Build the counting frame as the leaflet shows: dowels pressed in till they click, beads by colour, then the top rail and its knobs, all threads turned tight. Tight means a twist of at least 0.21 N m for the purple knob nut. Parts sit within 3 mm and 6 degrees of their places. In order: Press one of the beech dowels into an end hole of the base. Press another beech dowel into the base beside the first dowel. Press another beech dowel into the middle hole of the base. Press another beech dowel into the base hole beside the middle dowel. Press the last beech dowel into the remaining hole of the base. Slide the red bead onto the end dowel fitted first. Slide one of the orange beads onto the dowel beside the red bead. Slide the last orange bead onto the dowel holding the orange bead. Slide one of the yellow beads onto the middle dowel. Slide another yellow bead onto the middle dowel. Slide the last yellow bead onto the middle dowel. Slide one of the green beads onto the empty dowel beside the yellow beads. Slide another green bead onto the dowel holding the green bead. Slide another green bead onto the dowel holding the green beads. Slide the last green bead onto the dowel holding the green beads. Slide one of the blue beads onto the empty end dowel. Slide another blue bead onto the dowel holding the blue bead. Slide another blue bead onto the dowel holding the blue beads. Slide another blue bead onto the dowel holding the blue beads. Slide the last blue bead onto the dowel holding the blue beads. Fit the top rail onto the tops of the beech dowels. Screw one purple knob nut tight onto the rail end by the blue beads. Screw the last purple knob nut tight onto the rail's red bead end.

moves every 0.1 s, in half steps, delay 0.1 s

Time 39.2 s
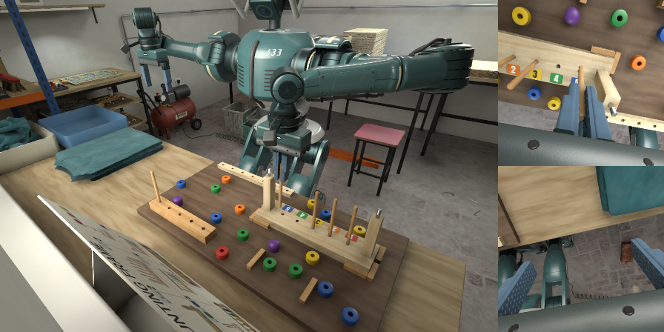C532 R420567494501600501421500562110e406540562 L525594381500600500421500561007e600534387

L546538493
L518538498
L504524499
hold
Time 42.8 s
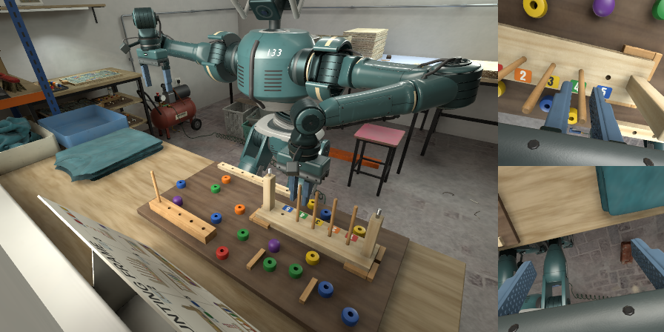C532 R420567494501600501421500562110e406540562 L531608381501600500421501561022e604541389

hold
L500478500e500488502
L500454500e501480504
L494428501500500500503
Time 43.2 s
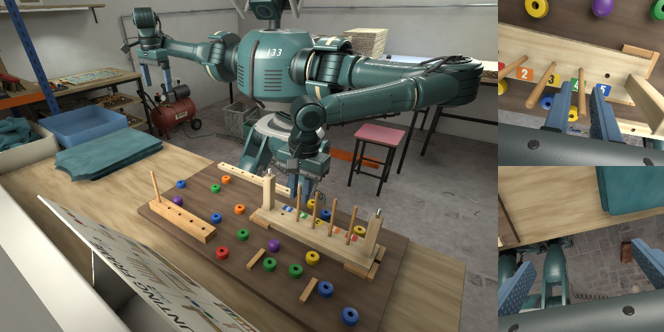C532 R420567494501600501421500562110e406539562 L531603380501600500421501561022e605538390

L483414504
L461430508
L437458514
L408486521
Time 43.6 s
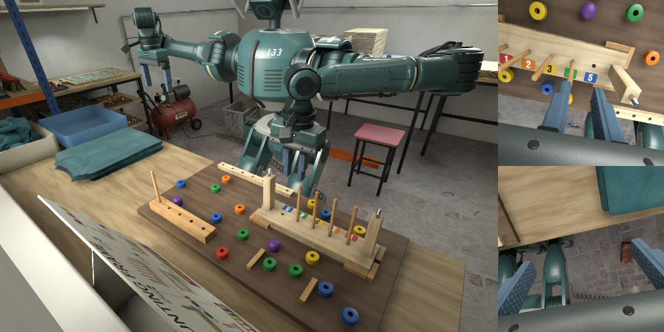C532 R420567494500600501421500562110e406539562 L523589382500600500421500561025e598532387

L385502525e382468466
L373512528e369470473
L370512531e366476485
L370512531
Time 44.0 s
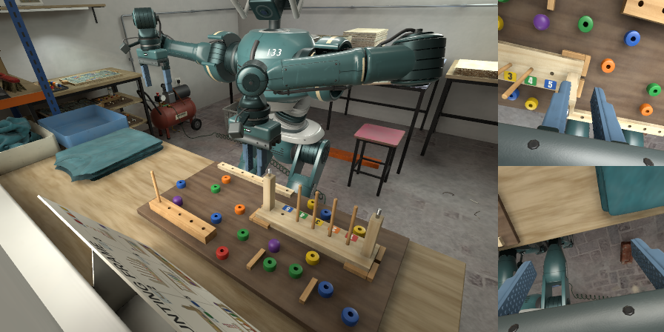C532 R420567494500600501421500562110e406540562 L497590388501600500421501561025e571526381

L369510529
L369510529
L369510529
L369512529
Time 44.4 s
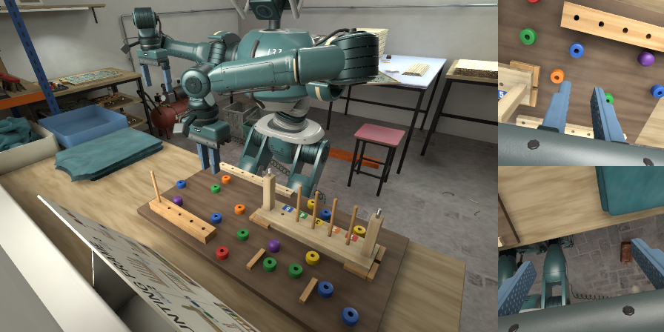C532 R420567494500600501421500562110e406539562 L470592394501600500421501561025e543527384

L369512529
L373510526e381518561
L384510523
L412508518
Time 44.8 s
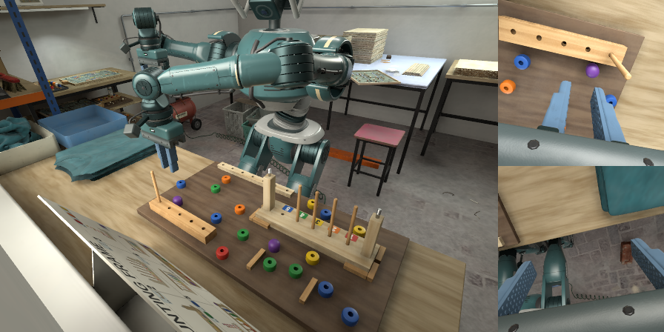C532 R420567494500600501421500562110e406539562 L443594400501600499421501561025e517531396

L441506511
L471502501
L492502500
L500500498
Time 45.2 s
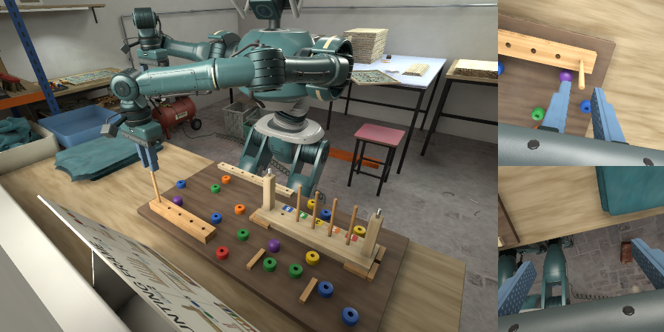C532 R420567494501600501421500562110e406539562 L435595402501600499421501561025e510534402

hold
L500502498
L500516498
L500532498
L500542498
